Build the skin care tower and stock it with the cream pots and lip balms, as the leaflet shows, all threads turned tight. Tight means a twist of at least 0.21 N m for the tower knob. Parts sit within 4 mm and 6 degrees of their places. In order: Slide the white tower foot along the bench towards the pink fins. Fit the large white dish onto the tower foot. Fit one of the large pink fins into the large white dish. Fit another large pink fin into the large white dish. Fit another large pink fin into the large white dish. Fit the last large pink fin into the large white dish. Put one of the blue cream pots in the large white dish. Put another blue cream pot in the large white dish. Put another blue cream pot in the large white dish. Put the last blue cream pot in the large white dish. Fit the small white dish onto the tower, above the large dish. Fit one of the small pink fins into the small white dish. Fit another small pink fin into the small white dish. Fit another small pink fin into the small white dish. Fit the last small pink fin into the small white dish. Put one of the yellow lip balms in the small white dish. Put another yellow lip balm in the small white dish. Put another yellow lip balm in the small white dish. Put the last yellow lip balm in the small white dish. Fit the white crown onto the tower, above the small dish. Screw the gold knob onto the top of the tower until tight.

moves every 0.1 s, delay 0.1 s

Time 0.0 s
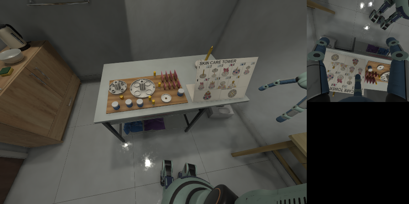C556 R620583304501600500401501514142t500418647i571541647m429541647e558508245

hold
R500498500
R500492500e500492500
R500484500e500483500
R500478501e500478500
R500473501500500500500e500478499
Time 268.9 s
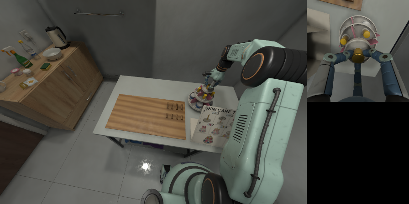C556 R601641380501600499554500584025t500479647i519511646m483509646e574545305

R500500503500553499500
R500500503501552499500
R500500503501544499500
R500500503501535500500
R500500503501530500500
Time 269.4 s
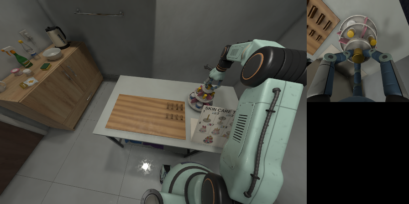C556 R601641380501600499600499510025t500480647i519511646m483509646e574545305

R501500503501528500500i488488493
R501500503501528499500
R501500503500529499500
R501500503500528500500
R501500503501528500500
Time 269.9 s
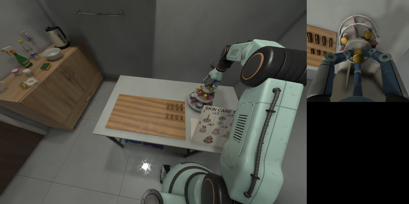C556 R601641380501600499590499457025t500480647i519511646m483509646e574545305

R502500503501528499500
R502500503500528499500i488487493m515493492
R502500503500529500500
R502500502501527500500
R502499502501516500500
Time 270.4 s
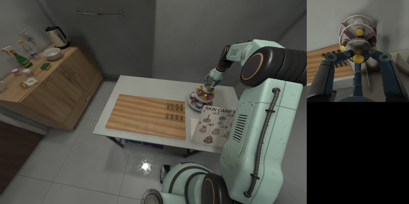C556 R601641380501600499555499417025t500480646i519511646m483510646e574545305

Ri488486492m515492492
R502500502500501499500
hold
hold
R503500502500498500500t500511496i490490495m511493495
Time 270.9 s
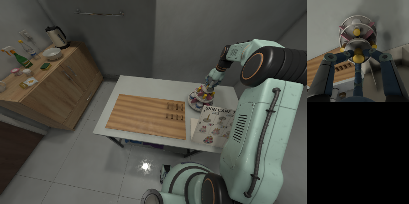C556 R601641380501600499547499412025t500480646i520511646m483511646e574545305

R503499502500496500500t500504499i497496499m504498499
R503499502501492500500t500499500i501500500m499501500
R502500502501484500500t500497500i503501500m498502500
R502500501500467500500t500495499i505503499m497503499
R501500500500452500500t500493500i505503500m497503499
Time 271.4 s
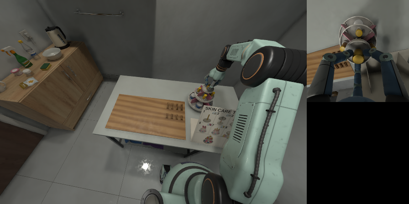C556 R601641380501600500563499423031t500478647i521512647m479512647e574544305

R500500500500447500500t500495500i502502500m497502499
R500500500500445500500m498501500
R500500500499445500500
R500500500499445500500
R500500500500445501500
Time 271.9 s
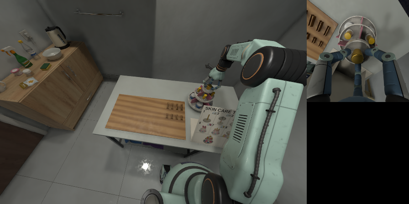C556 R601641380501600500599499512039t500472647i524514646m476514646e574545305

R500500500500449501500
R500500500500469500500
R500500500500488500500
R500500500500498500500
hold
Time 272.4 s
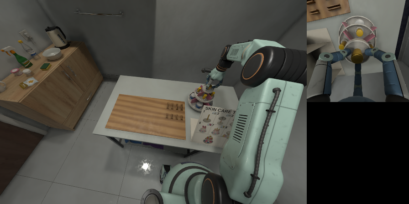C556 R601641380501600500575499566040t500472647i524514646m476514646e574545305

Rt500505500i496498500m503498500
hold
R500500500500501500500t500505500i496498500
R500500500500502500500t500505500i496497500m503498501
R500500501500503500500t500500499m503498501
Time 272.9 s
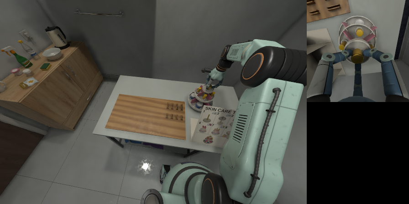C556 R601641380501600500576499565032t500477647i520512646m479513646e574545305

R501500501500507500500t500500499i496497500m503498500
R501500501500512500500i496498500m505497499
R500500500500519500500i499500500m502499500
R500500500500526500500t500507498i494497497m507496497
R500500500500528500500t500512495i488493493m512491493
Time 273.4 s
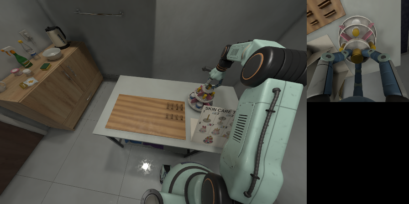C556 R601641380501600500589499545028t500476647i518510647m482512647e574545305

R500500500500528500500t500514494i484491491m515487490
R499500500500528500500m514487491
R499499500500528499500i485493492
R499499500500529499500m513486492
R499499501501528500500
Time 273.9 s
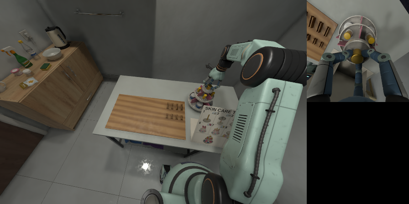C556 R601641380501600499600499493025t500478646i517509646m484513646e574545305

R499499501501528500500
R499499501500526500500t500512495m512484491
R499499501500516500500
R499499501500506500500i484495492m511482491
hold
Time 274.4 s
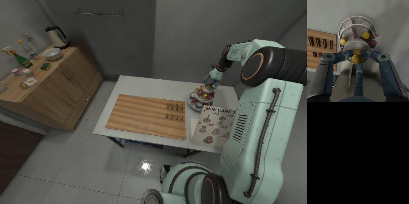C556 R601641380501600500589499454025t500478646i517507646m484514646e574545305

hold
Rt500515494i481495490m513479489
R499499501500501500500t500519492i476493487m518476485
R499499501500502500500t500519491i475492486m518475484
R498499500501503500500m519474484
R498499500501506500500i476493486m518474484
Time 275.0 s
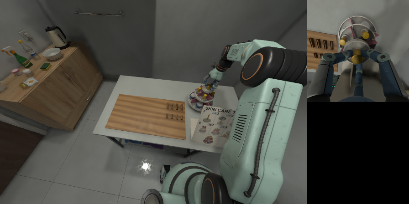C556 R601641380501600499588499452024t500479646i516507645m484514646e574545305

R498499501500509500500
R498499501500510500500m518473484
R498499501500511500500t500519491
R498499501500511500500i475494487
R498499501500510500500m517472483
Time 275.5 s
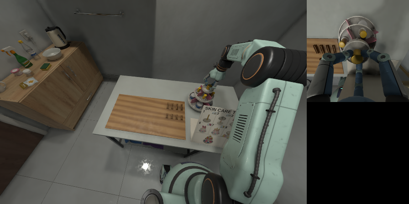C556 R601641380501600500578499438024t500479646i516507645m484514646e574545305

R498499501500506500500
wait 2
Rt500510496i488496494m511485493
Rt500499500i499500500m501500500
Rt500498500i502501500m498501500
Rt500496500i503502500m496501500
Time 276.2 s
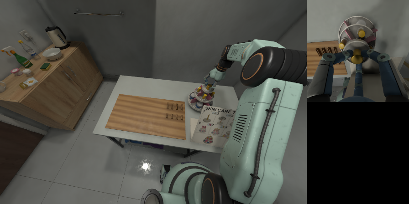C556 R601641380501600499573499432026t500478646i516508646m483515647e574545305

R499500500t500492500i508505499m492501499
Rt500494501i509506500m492500500
Rm494500500
Ri503502500m498499500
hold
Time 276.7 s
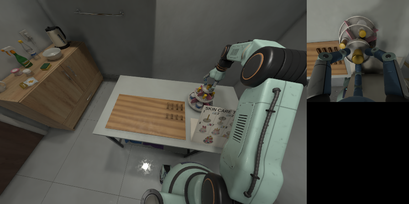C556 R601641380501600500573499432043t500470647i526515646m474516647e574545305

Ri499500500
hold
Ri500500501
hold
R500494500t500488500i510506500m490506500
R500484499t500482500i515509500m484509500
R498475495i514508500m486508500
R495470487
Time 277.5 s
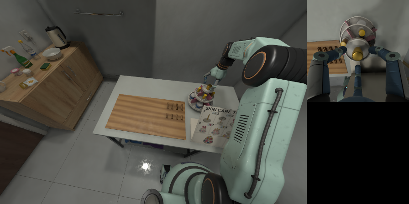C556 R601636380501600500573499432068t500457647i536521647m464521647e574543304

R491470475
R487477462
R485483456
R485487455
R487490462
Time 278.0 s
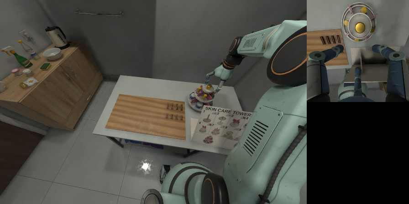C556 R595624362501600500574500432079t500453647i541524647m459524647e569527289

R491493473499501500500
R495496485
R498499494
hold
hold
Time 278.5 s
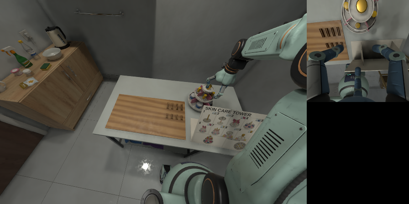C556 R592621352501600500573499432079t500453647i541524647m459524647e565519279

hold
hold
hold
hold
hold
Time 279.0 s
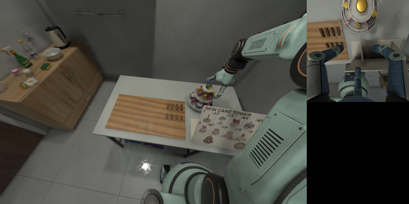C556 R592621352501600500573499432079t500453647i541524647m459524647e565519279

hold
hold
hold
hold
hold
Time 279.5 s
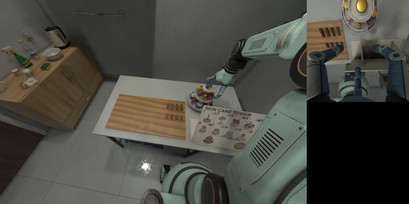C556 R592621352501600500573499432079t500453647i541524647m459524647e565519279

done
